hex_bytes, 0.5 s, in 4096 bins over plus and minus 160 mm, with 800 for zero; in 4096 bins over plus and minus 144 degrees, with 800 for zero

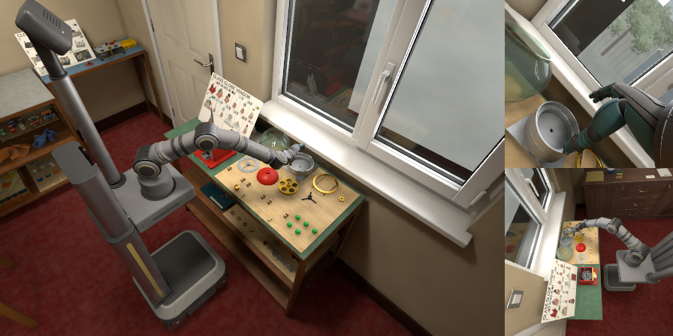R 211 972 975, 29 89 35, 57 -46 69, 81, tips 13 -11 103, 17 89 104, 3 90 105. Base. Camera 1920, 0 74 68, 100 0 0

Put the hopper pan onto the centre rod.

81171E9A68008008006537FF91E80C7FE6F28107FF72A802800800800
